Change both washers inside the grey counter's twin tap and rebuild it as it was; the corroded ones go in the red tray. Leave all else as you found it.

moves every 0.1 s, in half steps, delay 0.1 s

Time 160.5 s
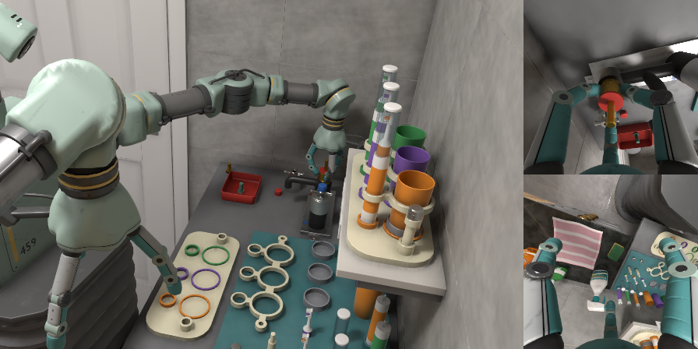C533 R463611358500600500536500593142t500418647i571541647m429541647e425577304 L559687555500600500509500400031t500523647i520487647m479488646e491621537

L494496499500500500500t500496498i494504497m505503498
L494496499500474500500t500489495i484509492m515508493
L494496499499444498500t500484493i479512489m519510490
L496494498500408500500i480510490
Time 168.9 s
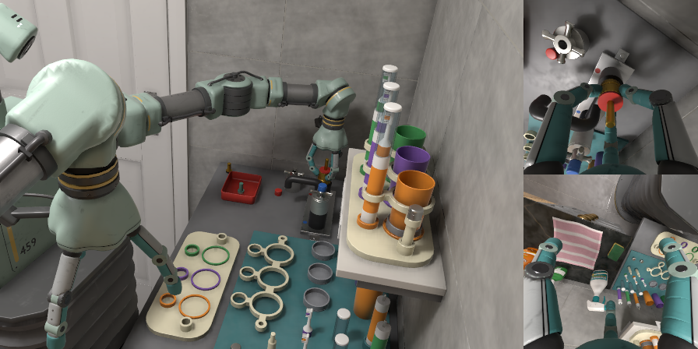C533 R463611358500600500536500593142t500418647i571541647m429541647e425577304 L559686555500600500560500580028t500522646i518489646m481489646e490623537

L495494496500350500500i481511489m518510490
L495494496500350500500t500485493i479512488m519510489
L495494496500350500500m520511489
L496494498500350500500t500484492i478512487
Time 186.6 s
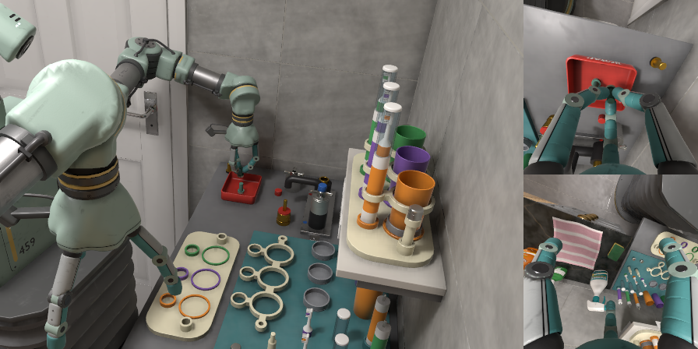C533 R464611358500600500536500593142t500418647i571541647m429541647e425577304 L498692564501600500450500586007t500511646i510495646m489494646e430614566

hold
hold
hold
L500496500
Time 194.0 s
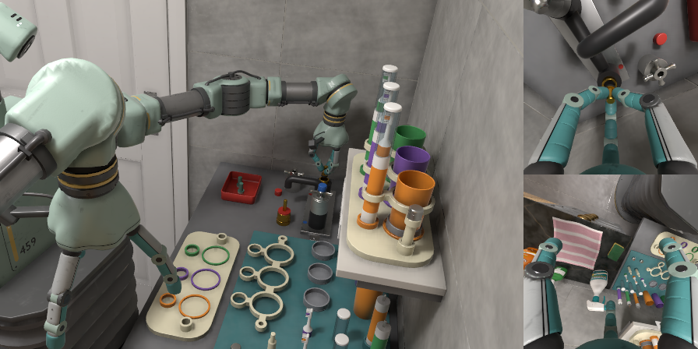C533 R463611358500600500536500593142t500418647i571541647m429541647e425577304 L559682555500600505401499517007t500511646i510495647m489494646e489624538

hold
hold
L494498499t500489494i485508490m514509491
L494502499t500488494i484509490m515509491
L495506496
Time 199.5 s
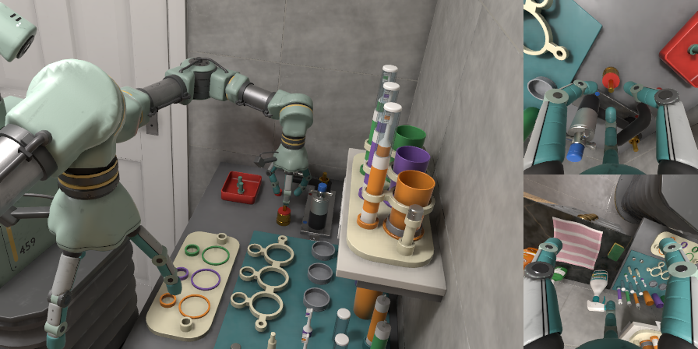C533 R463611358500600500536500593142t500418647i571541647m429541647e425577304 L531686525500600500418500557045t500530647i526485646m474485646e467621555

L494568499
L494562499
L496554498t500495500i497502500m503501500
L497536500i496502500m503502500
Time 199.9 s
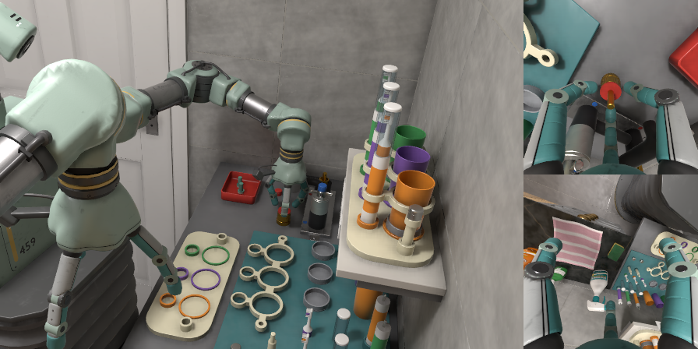C533 R463611358500600500536500593142t500418647i571541647m429541647e425577304 L530697525499600500418499557045t500530647i526485646m474485646e468623555

L497520500t500495500
Lt500495500i496502500m503502500
Lt500495500i496502500m503502500
Lt500495500i496502500m503502500
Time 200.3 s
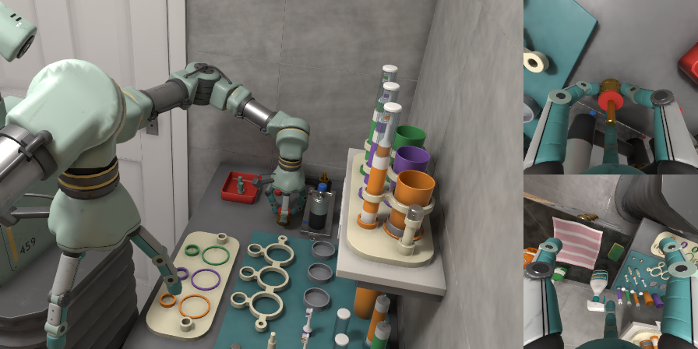C533 R463611358500600500536500593142t500418647i571541647m429541647e425577304 L530702525500600500418500557037t500525647i523487646m476487646e469624554

Lt500500499i496502500m503502501
Lt500498499i499501499m500499500
Lt500491496i490507495m510505496
L497494500t500482492i480512489m520511489
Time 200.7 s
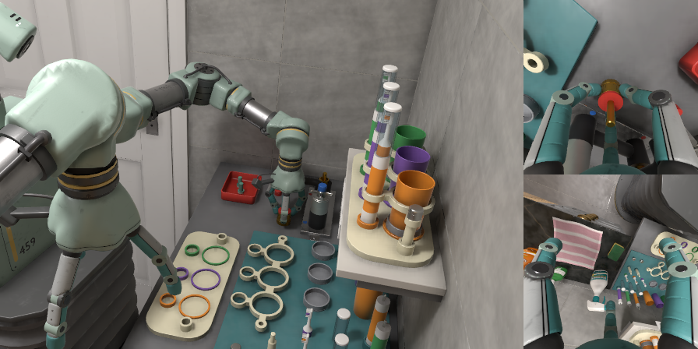C533 R463611358500600500536500593142t500418647i571541647m429541647e425577304 L530702525500600500418500557032t500523647i520488647m479488647e469624554

L497474500499496498500t500477489i474516484m526515484
L497450500499492498500t500479489
L501414502499480498500t500482491i478513487m521513487
L505388506500470500500t500486494i483511491m517511491
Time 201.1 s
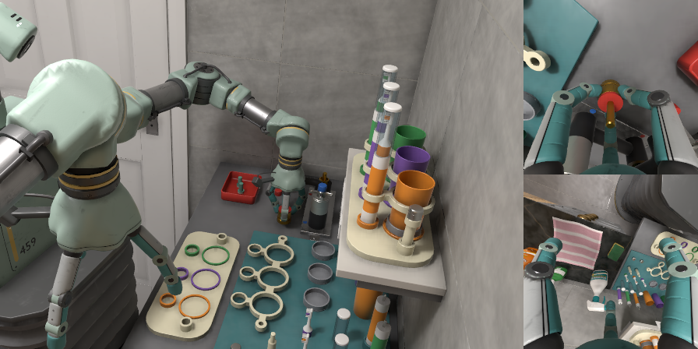C533 R464611358500600500536500593142t500418647i571541647m429541647e425577304 L530700525500600500417500556027t500520646i519489646m480488646e468624555

L515370514500462500500
L522364523500458500500t500483492i480512489m519512489
L534370537500456500500t500481491i478514487m522514487
L547382550500456500500t500479489i475515485m524515485
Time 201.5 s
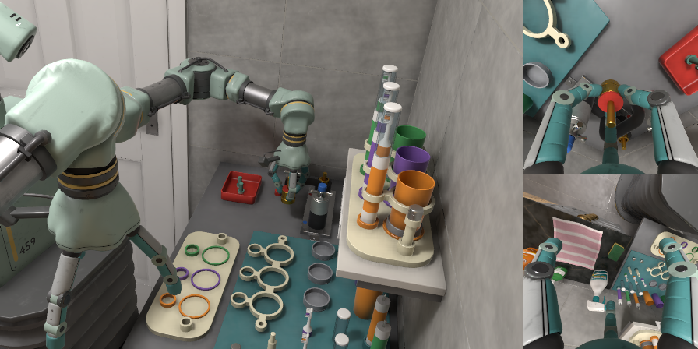C533 R463611358500600500536500593142t500418647i571541647m429541647e425577304 L532682527500600500409500541028t500520646i519489646m480488646e467621555

L563404566500456500500
Re503502500 L574428577500456500500i476515485e562484460
L584458587500456500500
L587488592503456500500
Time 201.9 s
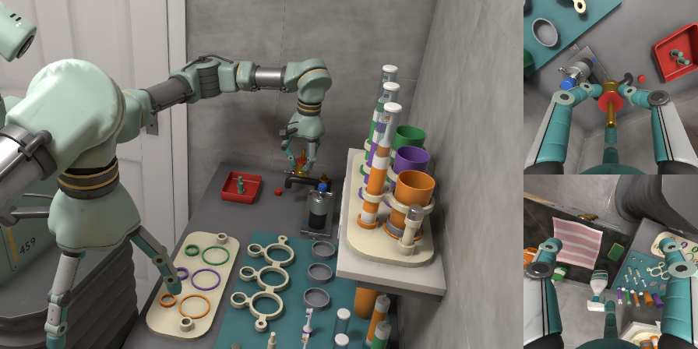C533 R463611358500600500536500593142t500418647i571541647m429541647e425577304 L541666536500600499402500518027t500520646i518489646m480489646e473620552

L583520590503456500500
L575548582503458500500
L554562560502464499500
L534566540503472498500
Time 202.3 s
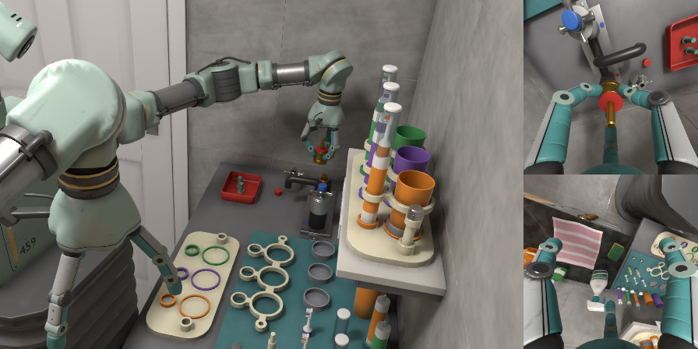C533 R464611358500600500536500593142t500418647i571541647m429541647e425577304 L554667550499600499400499495027t500520646i519489646m480489646e485618543

L514550519
hold
L498508501502496499500
hold
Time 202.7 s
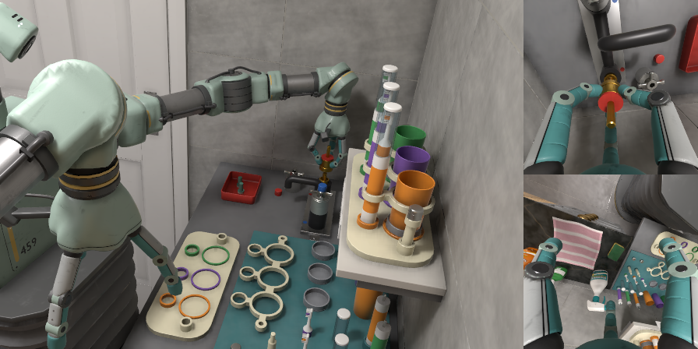C533 R464611358500600500536500593142t500418647i571541647m429541647e425577304 L559676555500600500401500483027t500520646i519489646m480489646e490621537

hold
hold
L495508496
L492522496
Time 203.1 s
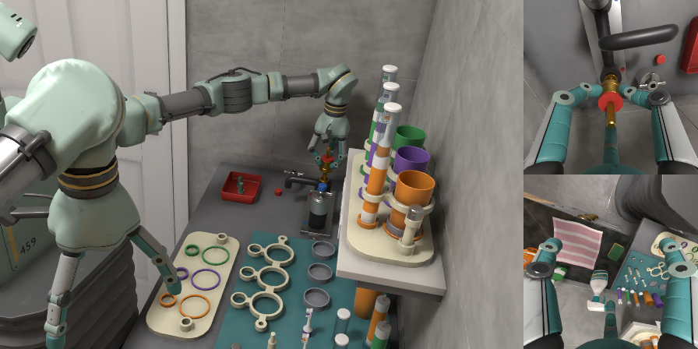C533 R463611358500600500536500593142t500418647i571541647m429541647e425577304 L559677555500600500402500482027t500520646i519489646m480489646e491622537

L492532496
L493536498500504500500
L496528498500516500500
L496522498500532500500
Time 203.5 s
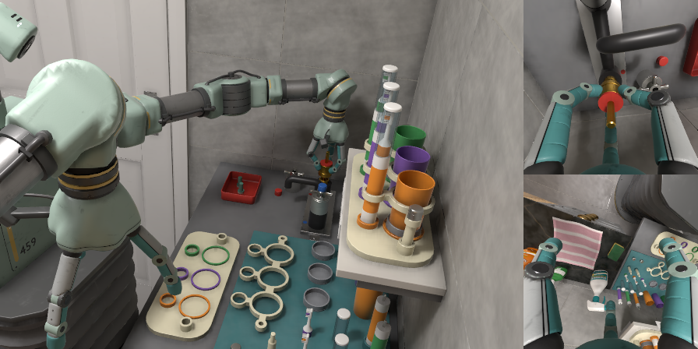C533 R463611358500600500536500593142t500418647i571541647m429541647e425577304 L559680555500600500402500482027t500520646i519489646m480489646e490624538

L496514498499546498500
L496512498499552498500
L494510499499554498500
L494508499502556499500
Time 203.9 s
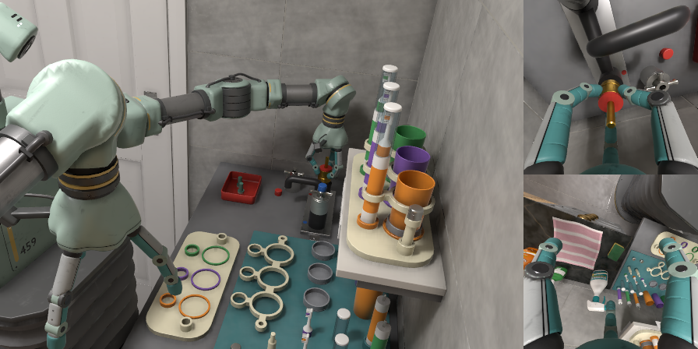C533 R464611358500600500536500593142t500418647i571541647m429541647e425577304 L559685555500600500400500501027t500520646i519489646m480489646e490625538

L494504499502572499500
L494502499502590499500
L496500501500614500500
L496500501500632500500
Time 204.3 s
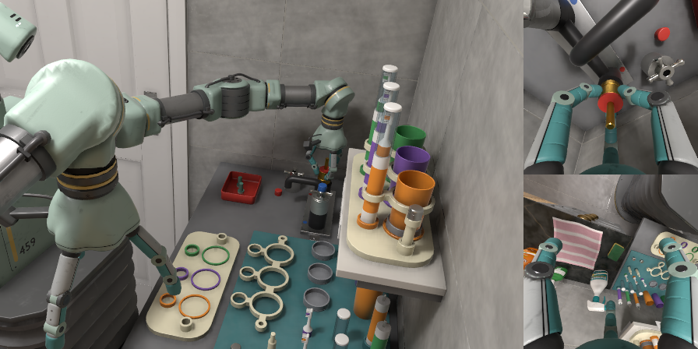C533 R463611358500600500536500593142t500418647i571541647m429541647e425577304 L559686555500600500407500536027t500520646i518488646m480489646e489625538

L498500501500644500500t500480490i478517485m525515484
L498500501500650500500
L498500501500652500500
L498500501500652500500
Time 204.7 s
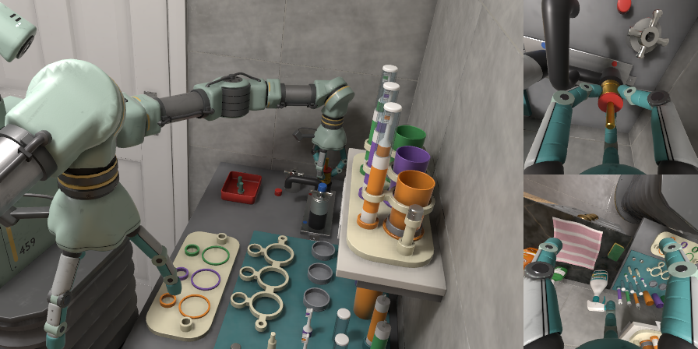C533 R463611358500600500536500593142t500418647i571541647m429541647e426577304 L559686555500600500453501588027t500520646i518489646m480489645e490625538

L500500500500652500500
L499500498500652500500
L499500498502654499500
L499500498500654500500
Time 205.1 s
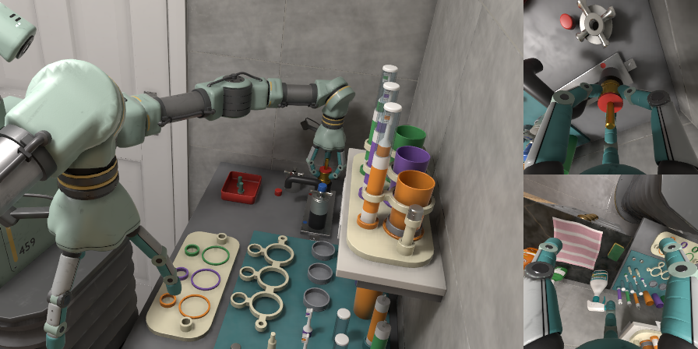C533 R463611358500600500536500593142t500418647i571541647m429541647e426577304 L559686555500600499530501595027t500520646i519489646m480489645e491624537

L499500498500654500500
L500500497500652500500
L499500496500652500500
L499500496500652500500
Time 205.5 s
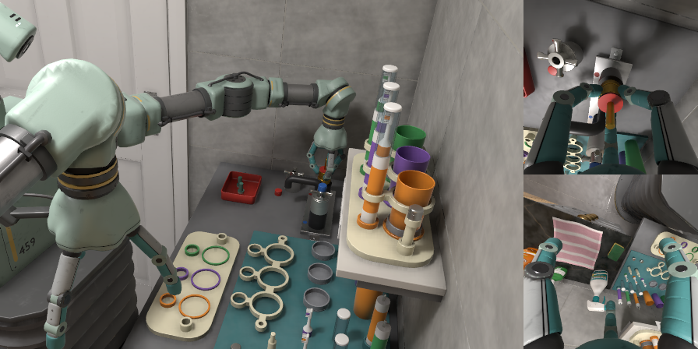C533 R463611358500600500536500593142t500418647i571541647m429541647e426577304 L559686555500600500590500544027t500520646i519489646m480489645e491623536

L496500495500652500500
L496498495500652500500
L496498495500652500500
L496498495500652500500
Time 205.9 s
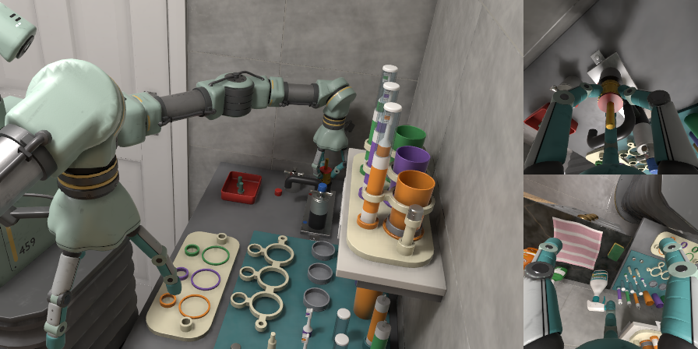C533 R463611358500600500536500593142t500418647i571541647m429541647e426577304 L559686555500600500594500466027t500520646i519489646m480489645e491622536

L496498495500652500500
L495498496500654500500
L494498495500654500500
L495498496500650500500
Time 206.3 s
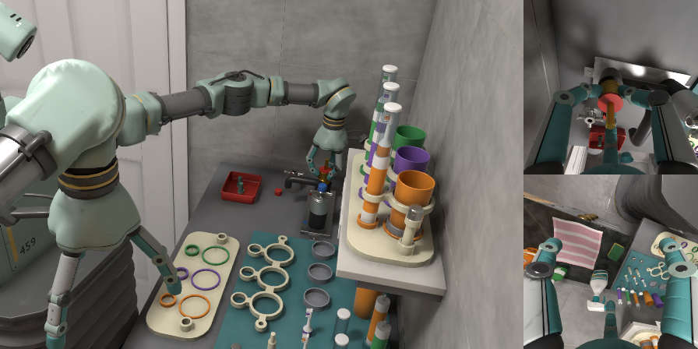C533 R463611358500600500536500593142t500418647i571541647m429541647e425577304 L559686555500600500541500409027t500520646i518489646m480489645e491622537

L495498496500634500500
L495498496500612500500
L495498496500576500500
hold
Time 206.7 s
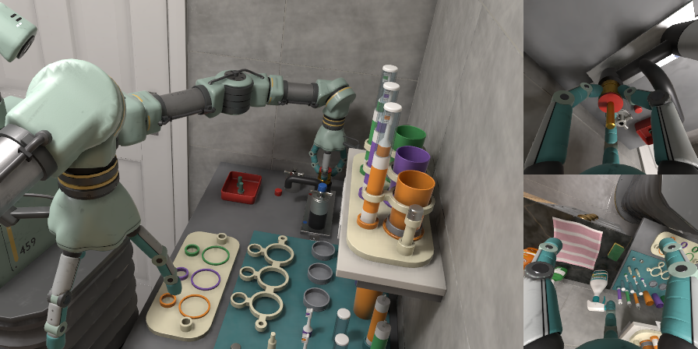C533 R463611358500600500536500593142t500418647i571541647m429541647e425577304 L559686555500600500469500405027t500520646i518489646m480489645e491621537

hold
hold
hold
hold
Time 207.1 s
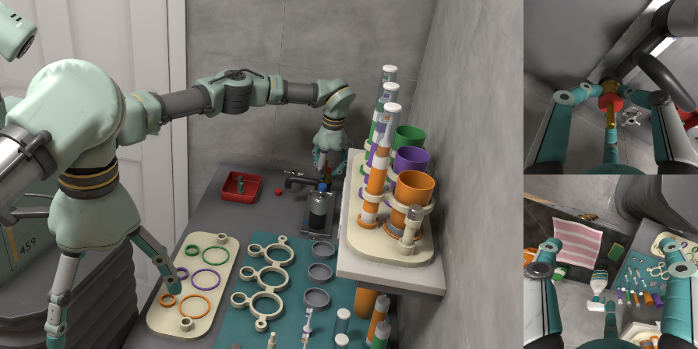C533 R463611358500600500536500593142t500418647i571541647m429541647e425577304 L559686554500600500452500412027t500520646i518489646m480489645e490621537

Lt500490496i488508494m513509493
Lt500500499i499500500m501500500
Lt500502500i501499500m499499500
L496498498500494500500t500503500i502499500m498499500
L496496498500472500500t500503500i503499500m497499500
L496496498500444500500t500507500i505498500m495498500
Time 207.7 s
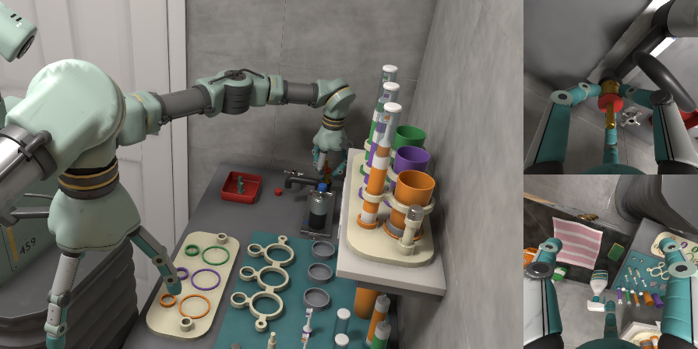C533 R463611358500600500536500593142t500418647i571541647m429541647e425577304 L559686554500600500453500412033t500523646i520487646m477487646e490621537

L494496499500408500500i505498500m495497500
L494496499500380500500m498498500
L494496499500360500500t500502501
L496496498500352500500m501500501
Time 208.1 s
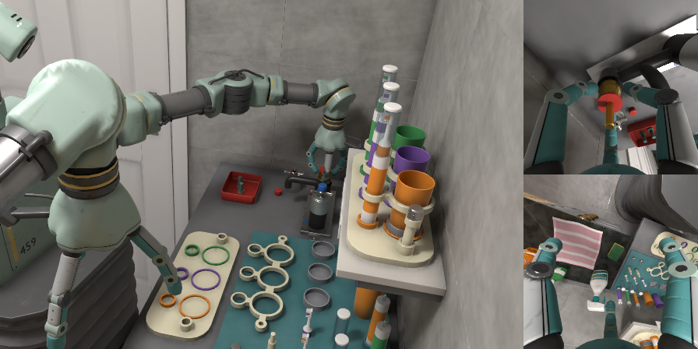C533 R463611358500600500536500593142t500418647i571541647m429541647e425577304 L559686554500600500488500401043t500529646i525485646m473485646e490621537

L496494498500348500500
L496496498501348502500
L496494498500348500500
L494496499501350502500
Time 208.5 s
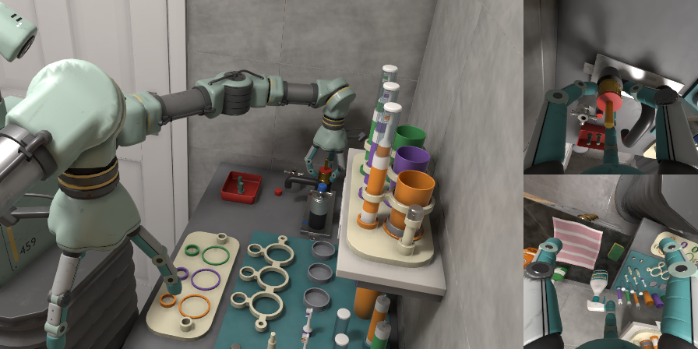C533 R463611358500600500536500593142t500418647i571541647m429541647e425577304 L559686555500600500570500428044t500530647i526485646m474485647e490622537

L496496498502350499500
L496496498500350500500
L496496498502348499500
L494496499500348500500
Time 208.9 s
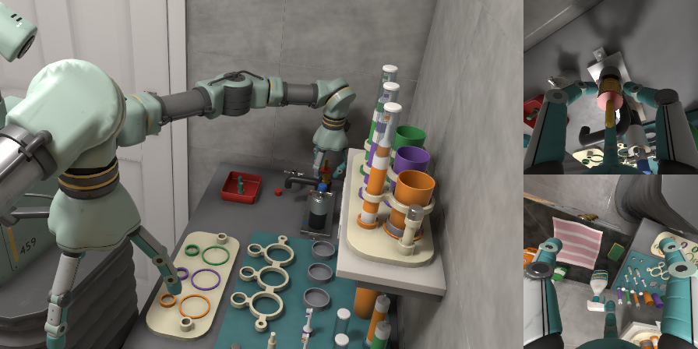C533 R463611358500600500536500593142t500418647i571541647m429541647e425577304 L559686555500600500600500499044t500530647i526485646m474485647e490623537

L494496499500348500500
L496496501500348500500
L497496500500348500500
L496496498500348500500
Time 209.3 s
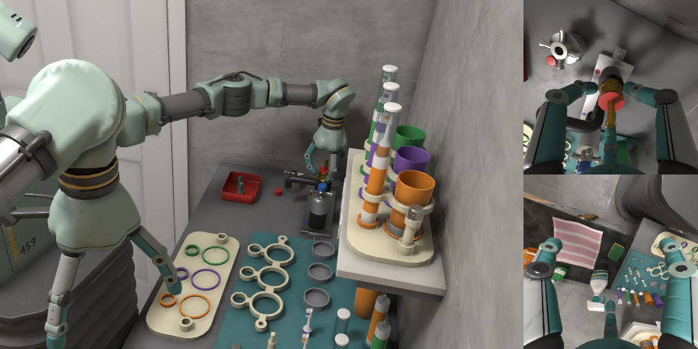C533 R463611358500600500536500593142t500418647i571541647m429541647e425577304 L559686555500600500570500572044t500530647i526485646m474485647e490623537

L496496498500348500500
L496496498500348500500
L496494498500348500500
L496496498500350500500
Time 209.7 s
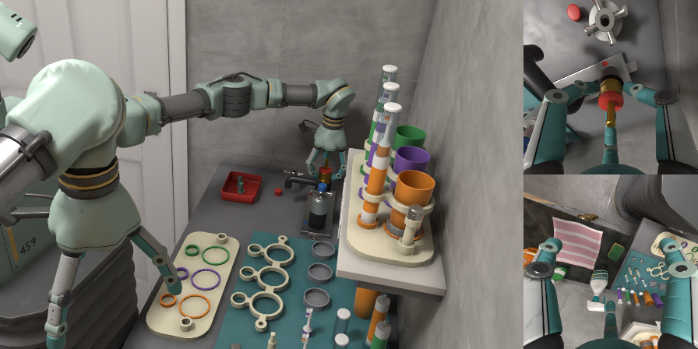C533 R463611358500600500536500593142t500418647i571541647m429541647e425577304 L559686555500600500497500600044t500530647i526485646m474485647e490624537

L495496496500350500500
L494496499500350500500t500495500i498502501m504502500
L496496498500348500500t500494500i497502501m505503500
L496496498500352500500t500494500
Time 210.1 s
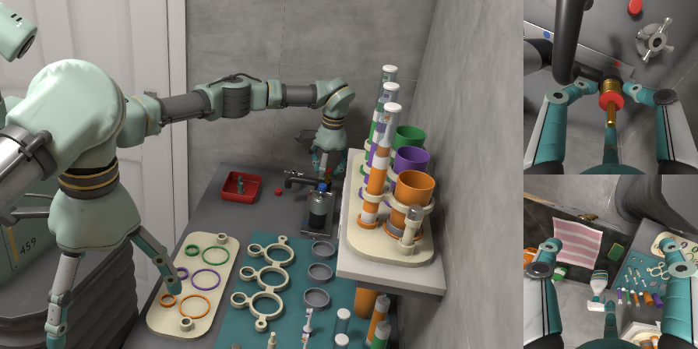C533 R463611358500600500536500593142t500418647i571541647m429541647e425577304 L559686555500600500426500568041t500527647i525485647m475486647e490625537

L496496498500370500500t500494500i495503500m505503500
L496496498500396500500t500494500i495503500m505503500
L496496498500432500500t500499500i495503500m501501500
Lt500498499i499501499m502501499
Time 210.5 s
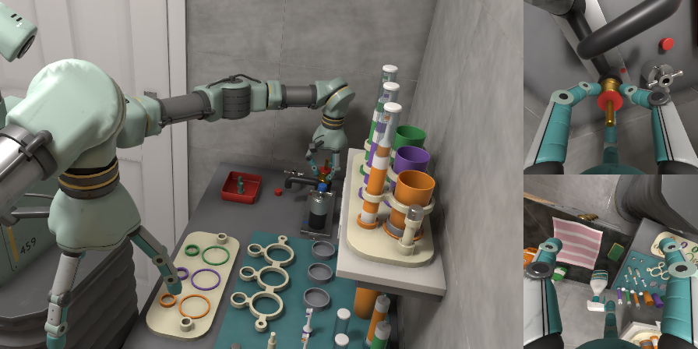C533 R463611358500600500536500593142t500418647i571541647m429541647e425577304 L559686555500600500400500507030t500522648i521488647m480488647e490626537

Lt500490495i489506494m511507494
L496496498500500500500t500481491i480511488m522513488
L496496498500526500500t500476488i473515484m528516483
L496494498500556500500m526515483
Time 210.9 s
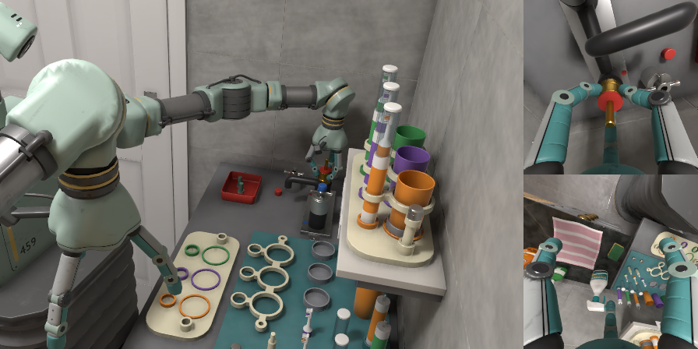C533 R463611358500600500536500593142t500418647i571541647m429541647e425577304 L559686555500600500400500497027t500521647i519489646m481489646e490626537

L496494498500594500500m526515484
L498494497500624500500
L498494497499642498500m527514484
L496494498499650498500
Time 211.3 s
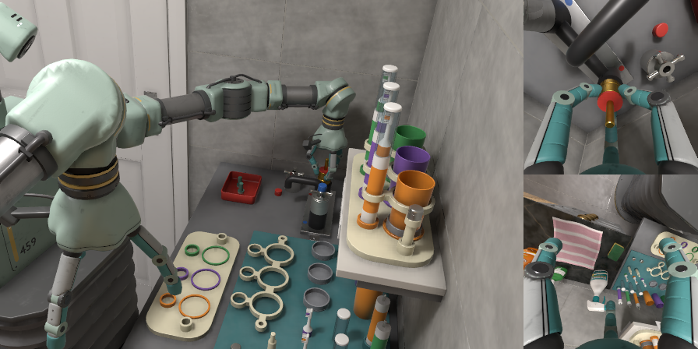C533 R463611358500600500536500593142t500418647i571541647m429541647e425577304 L559686555500600500410500543027t500521646i519489646m481490646e490625537

L495494496499652498500
L495494496500652500500
L495494496500654500500
L495494496500654500500i476516484
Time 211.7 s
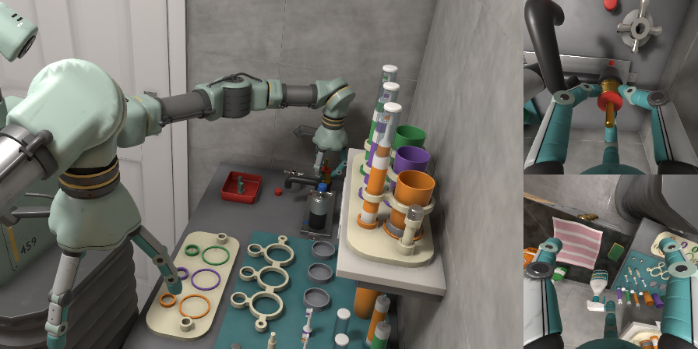C533 R464611358500600500536500593142t500418647i571541647m429541647e425577304 L559686555500600500468500595027t500521646i518489646m481490646e490625537

L495494496500654500500
L495494496500654500500
L495494496500652500500
L495494496500654500500
